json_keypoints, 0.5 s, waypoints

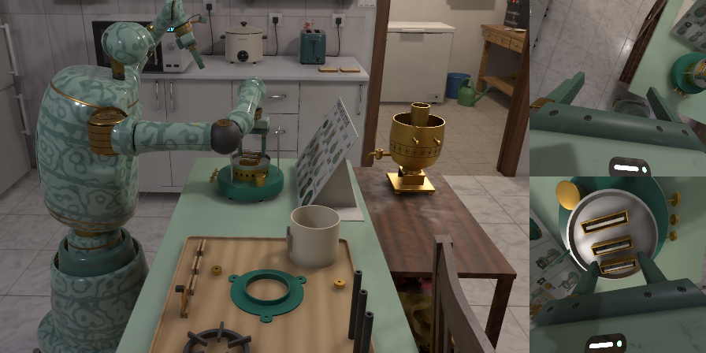R 546 -54 120, 0 1 -100, -94 35 0, 68. L 415 342 346, 42 0 -91, -1 -100 0, 110. Base. Camera 294 -1541 705, 18 90 -41, 98 -19 1
{"right": {"points": [546.1, -54.2, 239.8, 587.2, -68.9, 119.7, 505.1, -38.2, 119.8]}, "left": {"points": [364.2, 342.2, 454.9, 414.3, 276.9, 346.0, 415.6, 406.9, 346.2]}, "base": [0.0, 0.0, 0.000]}

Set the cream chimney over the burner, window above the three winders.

{"right": {"points": [547.1, -57.4, 265.3, 587.4, -73.9, 145.2, 506.8, -39.6, 145.4]}}
